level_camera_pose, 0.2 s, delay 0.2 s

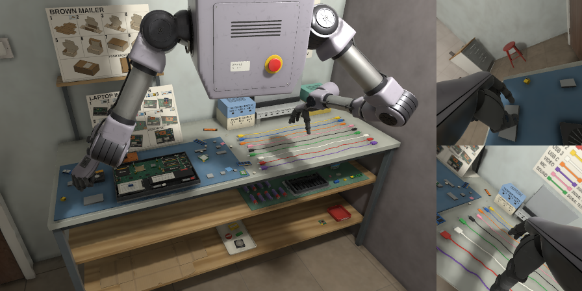R 373 642 1237, 0 100 0, -43 0 90, 96, tips 15 -12 123, 26 105 124, 5 106 125, -16 106 122, -40 102 103. L -513 756 943, -2 100 2, 59 -1 81, 11, tips 15 -28 124, 22 -65 126, 5 -44 74, -11 -40 66, -27 -38 60. Base. Camera 814, 0 52 86, 100 0 0
R593660559500600500457500590096t500500500i500500500m500500500r500500500l500500500 L372689486498600502559499581011t500500500i500500500m500500500r500500500l500500500 B500500500

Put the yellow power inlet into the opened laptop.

L363689484499600502532499595011i500501500r500500501l500501499
